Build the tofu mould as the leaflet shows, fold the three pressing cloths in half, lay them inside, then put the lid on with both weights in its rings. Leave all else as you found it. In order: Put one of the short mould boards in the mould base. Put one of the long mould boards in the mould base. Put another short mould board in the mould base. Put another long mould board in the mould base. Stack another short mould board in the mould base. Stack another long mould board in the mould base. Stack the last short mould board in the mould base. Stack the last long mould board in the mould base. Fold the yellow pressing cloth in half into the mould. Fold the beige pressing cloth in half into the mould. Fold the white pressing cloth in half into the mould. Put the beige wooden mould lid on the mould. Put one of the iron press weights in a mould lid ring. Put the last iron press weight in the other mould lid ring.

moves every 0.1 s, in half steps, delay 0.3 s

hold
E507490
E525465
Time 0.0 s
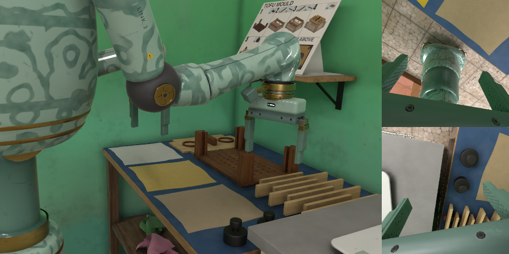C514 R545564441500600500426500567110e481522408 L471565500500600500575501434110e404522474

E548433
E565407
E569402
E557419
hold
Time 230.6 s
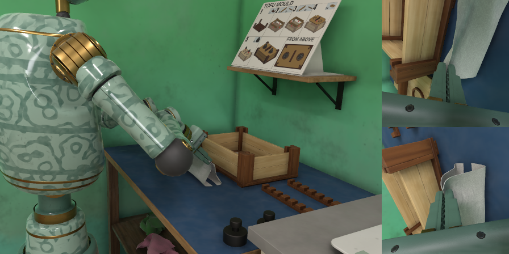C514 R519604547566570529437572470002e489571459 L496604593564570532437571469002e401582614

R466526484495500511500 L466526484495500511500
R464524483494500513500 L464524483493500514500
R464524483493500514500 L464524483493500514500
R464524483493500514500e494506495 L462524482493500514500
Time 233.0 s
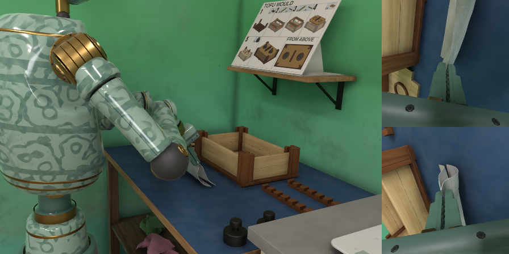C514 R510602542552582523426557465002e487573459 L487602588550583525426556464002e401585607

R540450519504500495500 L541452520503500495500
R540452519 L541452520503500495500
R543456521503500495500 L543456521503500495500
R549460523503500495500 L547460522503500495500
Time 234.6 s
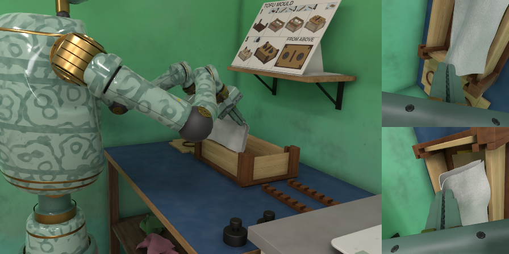C514 R549571561563572529435569469002e502554477 L527572607562572531436569468002e431565612

R551506524503500493500 L551506524503500493500
R547510522503500493500 L547512522503500493500
R540518519503500493500 L540518519503500493500
R534524516503500495500 L534524516503502495500
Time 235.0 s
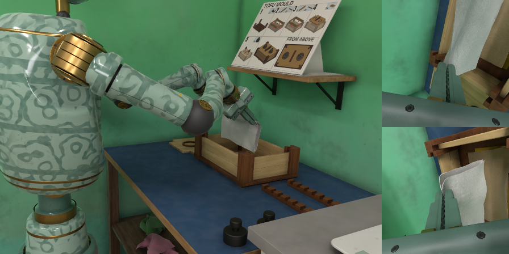C514 R562572567567568530438573471002e503550484 L539572614565568533439573470002e437558612

R531528515503498495500 L532526513503502495500
R532526516503498495500 L533526514503500495500
R532526516504500495500 L532528516503500495500
R531526515504500495500 L531528515503500495500
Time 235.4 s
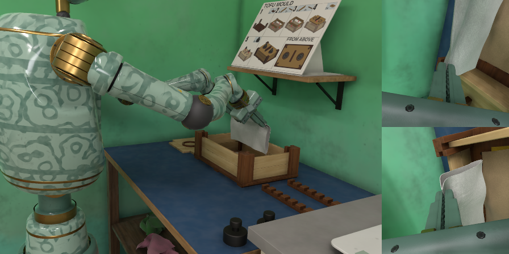C514 R571576571569565531441576473002e502548488 L548576618568565534442576471002e440555611

R523524513502500496500 L525522512
R518516509 L517518506
R509506504501500498500 L508508502501500498500
hold
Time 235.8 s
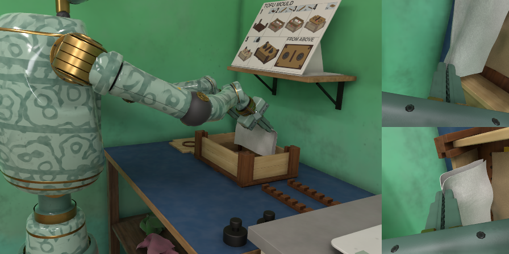C514 R577581574571562533444578474002e501547493 L554581621570562535444578472002e443553608

L498500499
R498500499
hold
hold
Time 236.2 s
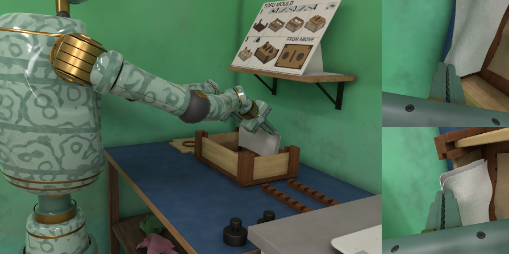C514 R579583575572561533444579474002e501547496 L557583622571561535445579473002e445551606

hold
hold
hold
hold
